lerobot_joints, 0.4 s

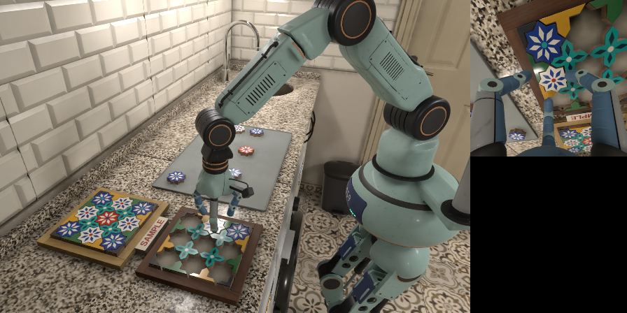R joints -19 40 90 -3 46 -7, 520 178 51, -1 -1 -100, 89 46 -1, 61, tips 0 -39 147, 34 19 146, -33 19 146. Torso joints 316. Base. Camera 485 795 596, -1 -86 -51, -100 0 3
{"j1.pos": -18.9, "j2.pos": 39.7, "j3.pos": 90.4, "j4.pos": -2.6, "j5.pos": 46.0, "j6.pos": -6.6, "grip.pos": 43, "thumb_x.pos": 0.0, "thumb_y.pos": -39.1, "thumb_z.pos": 146.5, "index_x.pos": 33.5, "index_y.pos": 19.1, "index_z.pos": 146.3, "middle_x.pos": -33.4, "middle_y.pos": 19.1, "middle_z.pos": 146.4, "t1.pos": 315.7, "forward.pos": 0.0, "left.pos": 0.0, "turn_left.pos": 0.0}

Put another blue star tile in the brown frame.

{"j1.pos": -10.6, "j2.pos": 34.3, "j3.pos": 99.0, "j4.pos": -1.9, "j5.pos": 42.4, "j6.pos": -18.1, "grip.pos": 44, "thumb_x.pos": 0.0, "thumb_y.pos": -39.4, "thumb_z.pos": 146.5, "index_x.pos": 34.1, "index_y.pos": 19.3, "index_z.pos": 146.3, "middle_x.pos": -33.9, "middle_y.pos": 19.5, "middle_z.pos": 146.4, "t1.pos": 315.7, "forward.pos": -0.1, "left.pos": 0.1, "turn_left.pos": 0.0}
